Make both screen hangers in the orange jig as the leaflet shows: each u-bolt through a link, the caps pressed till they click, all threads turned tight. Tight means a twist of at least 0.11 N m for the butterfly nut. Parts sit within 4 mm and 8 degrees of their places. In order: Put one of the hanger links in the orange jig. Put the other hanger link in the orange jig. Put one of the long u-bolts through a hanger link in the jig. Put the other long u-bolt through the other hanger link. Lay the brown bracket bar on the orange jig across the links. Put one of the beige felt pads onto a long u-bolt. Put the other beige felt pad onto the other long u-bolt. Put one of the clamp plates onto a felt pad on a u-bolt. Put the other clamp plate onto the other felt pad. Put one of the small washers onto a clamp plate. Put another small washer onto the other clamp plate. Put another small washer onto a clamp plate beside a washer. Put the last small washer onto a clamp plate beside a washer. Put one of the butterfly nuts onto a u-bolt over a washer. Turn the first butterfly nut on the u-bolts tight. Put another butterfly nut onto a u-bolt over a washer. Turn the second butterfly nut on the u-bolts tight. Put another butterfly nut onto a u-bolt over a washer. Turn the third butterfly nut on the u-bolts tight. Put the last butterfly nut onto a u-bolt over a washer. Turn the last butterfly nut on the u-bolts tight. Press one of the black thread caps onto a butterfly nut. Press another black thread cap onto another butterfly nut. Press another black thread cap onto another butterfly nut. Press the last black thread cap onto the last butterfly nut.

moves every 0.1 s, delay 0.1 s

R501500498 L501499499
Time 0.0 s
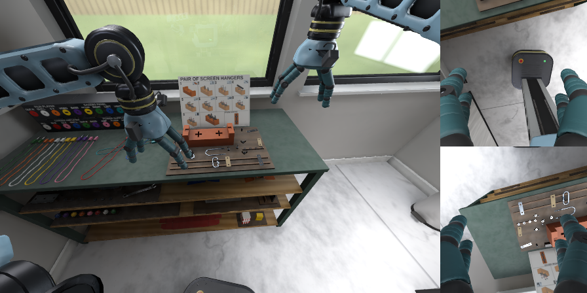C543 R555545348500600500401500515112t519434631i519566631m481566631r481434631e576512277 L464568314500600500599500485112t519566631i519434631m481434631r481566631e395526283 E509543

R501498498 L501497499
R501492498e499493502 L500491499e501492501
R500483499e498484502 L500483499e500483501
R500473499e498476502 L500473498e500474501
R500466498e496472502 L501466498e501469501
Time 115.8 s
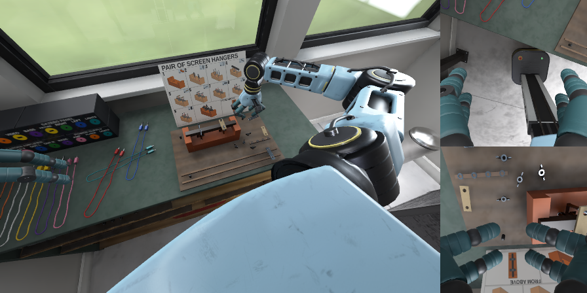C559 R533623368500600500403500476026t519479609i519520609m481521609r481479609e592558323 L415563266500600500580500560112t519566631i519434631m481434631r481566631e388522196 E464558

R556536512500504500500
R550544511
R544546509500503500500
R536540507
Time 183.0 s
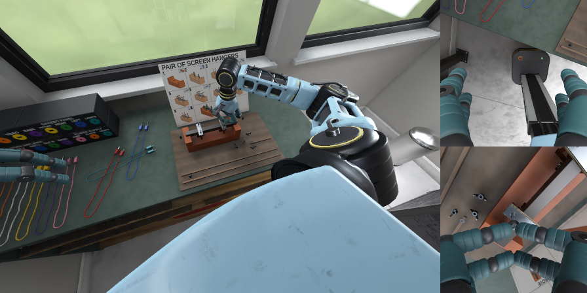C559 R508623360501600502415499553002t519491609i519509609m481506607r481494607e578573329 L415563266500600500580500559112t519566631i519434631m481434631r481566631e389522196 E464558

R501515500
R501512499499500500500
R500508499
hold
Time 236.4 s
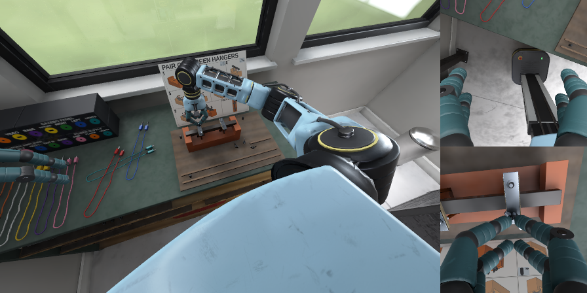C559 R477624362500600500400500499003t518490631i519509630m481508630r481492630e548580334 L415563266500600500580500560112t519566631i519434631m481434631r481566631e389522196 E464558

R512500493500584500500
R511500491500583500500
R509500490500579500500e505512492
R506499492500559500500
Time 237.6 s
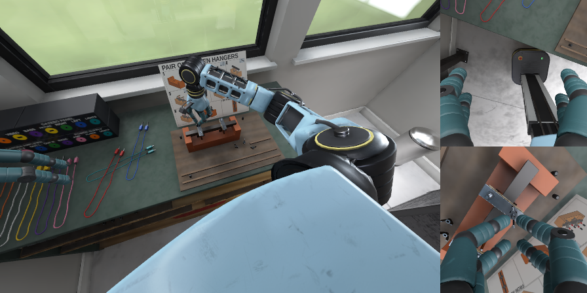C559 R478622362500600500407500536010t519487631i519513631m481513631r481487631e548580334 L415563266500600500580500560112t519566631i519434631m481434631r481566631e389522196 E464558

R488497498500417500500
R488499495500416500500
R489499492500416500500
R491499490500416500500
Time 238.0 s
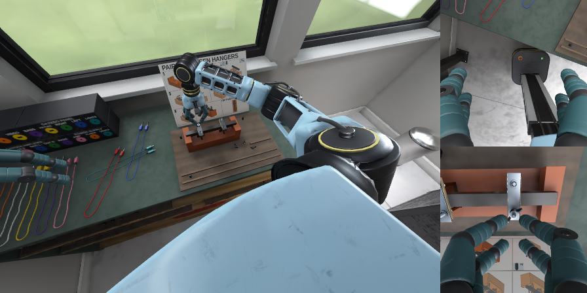C559 R474621361500600500414500449013t519485631i519515631m481515631r481485631e546576336 L415563266500600500580500559112t519566631i519434631m481434631r481566631e389522196 E464558

R494499488500417500500
R497500487500417500500
R499502487500417500500e503490504
R502508487500416501500
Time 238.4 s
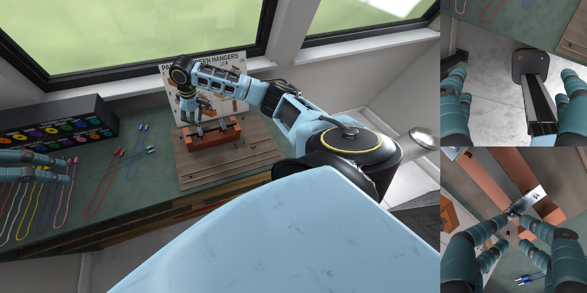C559 R472621358500600500485500401013t519485631i519515631m481515631r481485631e545574337 L415563266500600500580500559112t519566631i519434631m481434631r481566631e389522196 E464558

R504513487500420500500
R505512490500441500500
R503508494500465500500
hold
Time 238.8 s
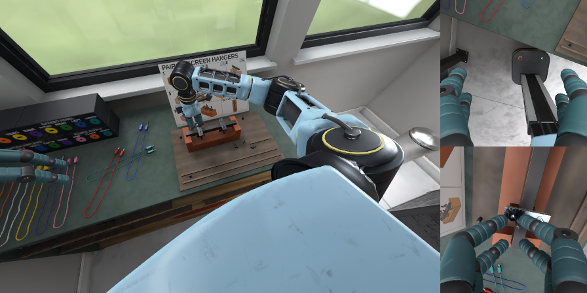C559 R473624355500600500555500416013t519485631i519515631m481515631r481485631e547573337 L415563266500600500580500560112t519566631i519434631m481434631r481566631e389522196 E464558

hold
hold
R501499499
R501499500500504500500i500499500m500498500r500501500
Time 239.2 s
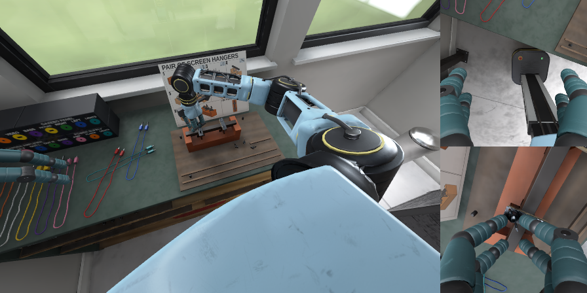C559 R473625354500600500566500424013t519485631i519515631m481515631r481485631e548573337 L415563266500600500580500560112t519566631i519434631m481434631r481566631e389522196 E464558

R499499503500523500500t500504499i500493498m500493498r500507498
R498499506500545500500t499500500i500499500m500499500r500501500
R497499509500563500500t500504499i500493498m500493498r500507498
R498499510500572500500t500500501i500502501m500502501r500498501
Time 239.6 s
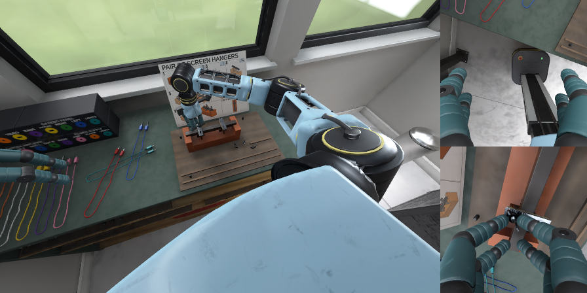C559 R473625356500600500543500410008t518487631i519511630m481511631r481489631e547574337 L415563266500600500580500560112t519566631i519434631m481434631r481566631e389522196 E464558

R500500510500575500500
R503500511500576500500r500497501
R505500510501577500500m500502500
R507500509501577500500i500501500
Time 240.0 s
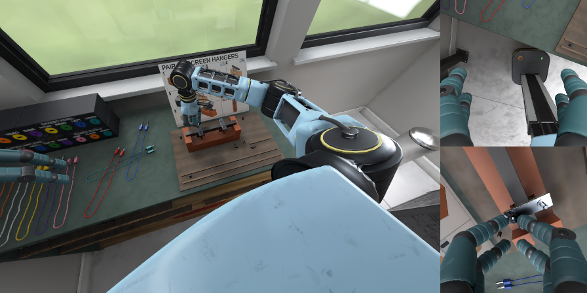C559 R473625359500600499466500406010t519487632i519513631m481512631r481488631e545576336 L415563266500600500580500559112t519566631i519434631m481434631r481566631e389522196 E464558

R509500508501577500500i500501500
R511500506500577500500t500500499e505506497
R512500504500577500500
R513500501500577500500
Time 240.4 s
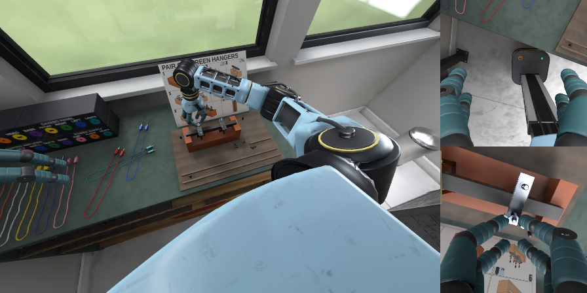C559 R475625362500600500408500461011t518487631i519514631m481513631r481487631e547579335 L415563266500600500580500560112t519566631i519434631m481434631r481566631e389522196 E464558

R513499499500576500500
R513499497500576500500t500501500
R512499494500577500500i500499499
R510500493500574500500
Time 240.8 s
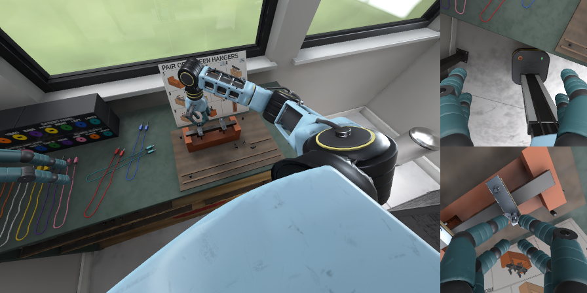C559 R479625362500600500409500540012t518486631i519514631m481513631r481487631e549582333 L415563266500600500580500560112t519566631i519434631m481434631r481566631e389522196 E464558

R508500493500560500500i500498499
R505499494500543500500
R503499495500530500500
R502499496500523500500i500498500
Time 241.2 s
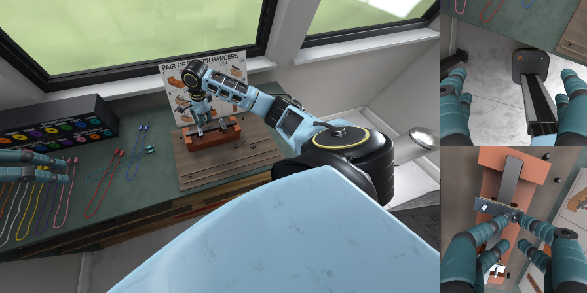C559 R481625360500600500450500586012t518486631i519514631m481513631r481487631e550585331 L415563266500600500580500560112t519566631i519434631m481434631r481566631e389522196 E464558

R502499496500521500500t501502500
R502499496500520500500i500497500
R502500496500520500500
R502500496500519500500e500501500
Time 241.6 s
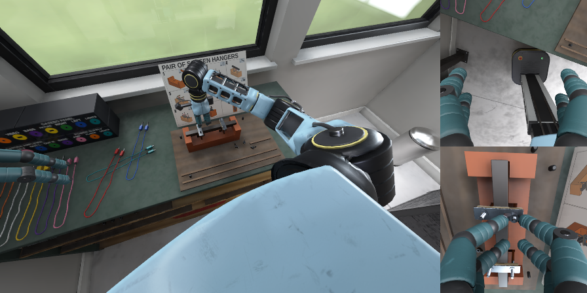C559 R481625359500600500471500596012t519486632i519515632m481513631r481487631e551587330 L415563266500600500580500560112t519566631i519434631m481434631r481566631e389522196 E464558

R501500496500519500500i500496499e502497502
R501500496500519500500e503494504
R501500497500516500500t500502499i500495498e503495503
R502500498500512500500
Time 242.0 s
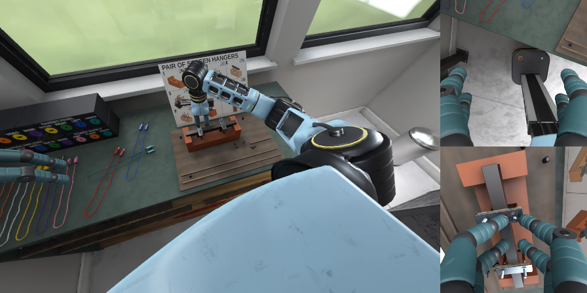C559 R481625358500600500488500599012t519486632i519515632m481513631r481487631e551586331 L415563266500600500580500560112t519566631i519434631m481434631r481566631e389522196 E464558

R502500498500509500500
R501499498500508500500t501503498i500495498
R501499499500500500500i500494498
hold
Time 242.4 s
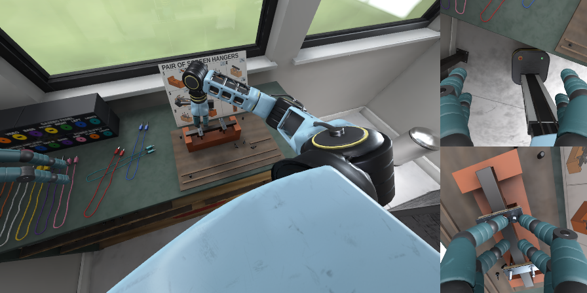C559 R482625357500600500500500600012t518486631i519514632m481513631r481487631e552585331 L415563266500600500580500560112t519566631i519434631m481434631r481566631e389522196 E464558

Rt502504499
hold
Ri500494498
hold
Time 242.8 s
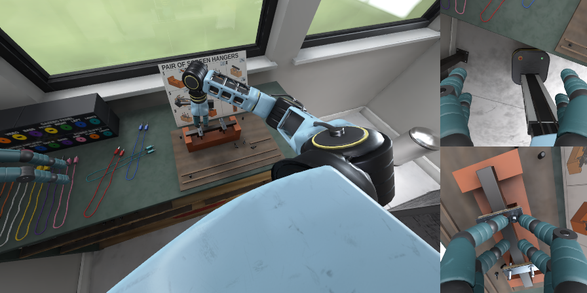C559 R481625357500600500497500600012t519486631i519514631m481513631r481487631e552585331 L415563266500600500580500559112t519566631i519434631m481434631r481566631e389522196 E464558

R501500500500496500500t501505499i500493498
R501500502500490500500i500493497
R500500503500483500500
R500500504500478500500
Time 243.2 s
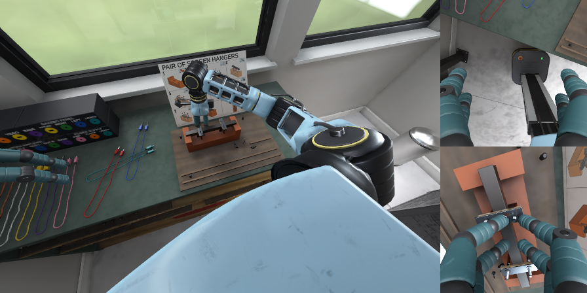C559 R481625358500600500489500599010t519487631i519513631m481513631r481487631e552585331 L415563266500600500580500560112t519566631i519434631m481434631r481566631e389522196 E464558

R499496504500475500500
R499490504501474500500t500504498i500494498
R499482503501476500500
R500475503500478500500t500503499i500495499m500499500r500501500e498485508
